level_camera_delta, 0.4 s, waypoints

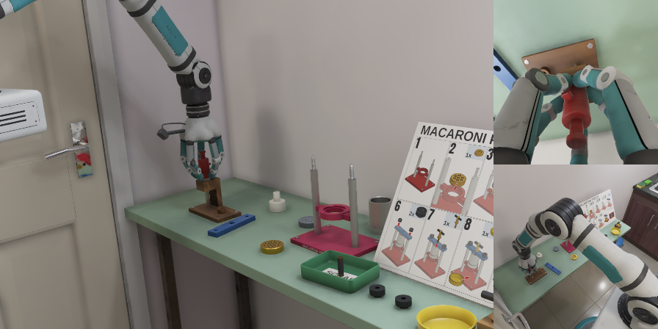R -148 434 1629, 0 100 0, 53 0 85, 25, tips 0 -20 147, 15 -13 145, 18 10 146, -5 21 146, -21 1 146. Camera 542, -2 25 97, 100 9 0

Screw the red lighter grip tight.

R501499499500500500510t500492499i508501500m501508500r492504500l492494500
